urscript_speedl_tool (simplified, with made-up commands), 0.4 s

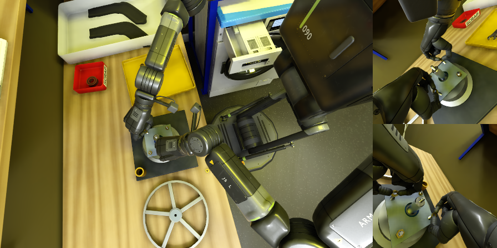R -192 621 175, -4 100 -6, -60 -8 -80, 2, tips 18 34 106, 18 57 108, 7 45 63, -10 42 56, -22 42 51. L -96 621 112, -8 100 0, 100 8 1, 3, tips 18 -34 106, 18 -58 108, 7 -45 62, -10 -43 56, -22 -42 50. Base. Camera 710, -5 95 31, 100 6 0

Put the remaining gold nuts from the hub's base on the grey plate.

right: speedl(in_tool([-0.001, 0.000, 0.024, 0.00, 0.00, 0.00]), a=5)
right: rq_move(255)
right: set_thumb([0.000, 0.000, 0.000])
right: set_index([0.000, 0.000, 0.000])
right: set_middle([0.000, 0.000, 0.000])
right: set_ring([0.000, 0.000, 0.000])
right: set_little([0.000, 0.000, 0.000])
left: speedl(in_tool([0.001, 0.004, 0.025, 0.00, 0.00, 0.00]), a=5)
left: rq_move(254)
left: set_thumb([0.000, 0.000, 0.000])
left: set_index([0.000, 0.000, 0.000])
left: set_middle([0.000, 0.000, 0.000])
left: set_ring([0.000, 0.000, 0.000])
left: set_little([0.000, 0.000, 0.000])
set_base([0.000, 0.000, 0.000])
